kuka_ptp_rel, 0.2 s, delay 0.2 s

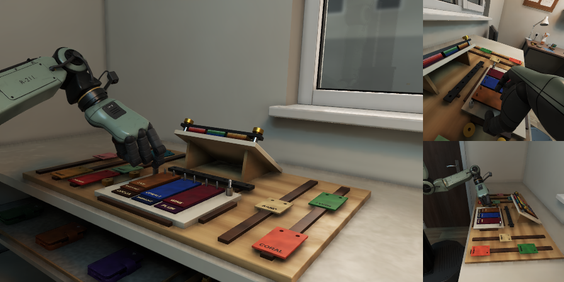R joints 0 -1 109 -42 -97 105, 508 -151 69, 35 -11 -93, -30 -95 0, 35, tips 20 19 136, 21 94 137, 8 52 89, -13 48 79. Torso joints 701. Camera -167 -533 277, 93 31 -20, 32 -95 3

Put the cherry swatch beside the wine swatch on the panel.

PTP_REL {A1 -6.38, A2 0.76, A3 -0.90, A4 -0.80, A5 -4.08, A6 4.65}
GRIP(34.7)
